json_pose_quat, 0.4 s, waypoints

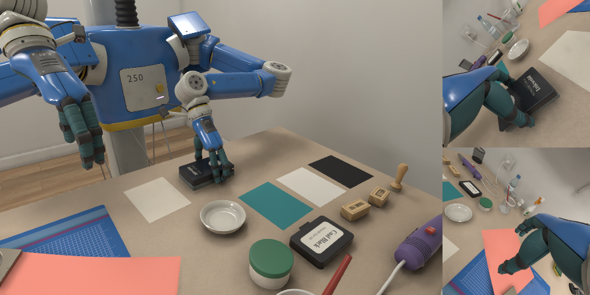R 527 -329 974, 1 1 -100, 100 3 1, 83, tips 15 -2 125, 21 96 125, 4 97 125. L 459 -20 770, 1 0 -100, -99 11 -1, 85, tips 15 3 124, 21 -97 127, 4 -98 125. Camera 943 -427 1170, -65 60 -47, 68 74 1
{"right": {"position": [0.527, -0.329, 0.974], "rotation": [0.000, 0.696, 0.718, 0.006], "gripper": 0.083, "thumb": [0.015, -0.002, 0.125], "index": [0.021, 0.096, 0.125], "middle": [0.004, 0.097, 0.125]}, "left": {"position": [0.459, -0.020, 0.770], "rotation": [0.002, -0.667, 0.745, -0.001], "gripper": 0.085, "thumb": [0.015, 0.003, 0.124], "index": [0.021, -0.097, 0.127], "middle": [0.004, -0.098, 0.125]}}

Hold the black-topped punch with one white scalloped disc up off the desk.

{"right": {"position": [0.525, -0.319, 0.989], "rotation": [-0.002, 0.666, 0.746, 0.028], "gripper": 0.072, "thumb": [0.015, 0.003, 0.125], "index": [0.021, 0.091, 0.126], "middle": [0.004, 0.093, 0.125]}, "left": {"gripper": 0.079, "thumb": [0.015, 0.000, 0.124], "index": [0.021, -0.104, 0.125], "middle": [0.004, -0.088, 0.125]}}
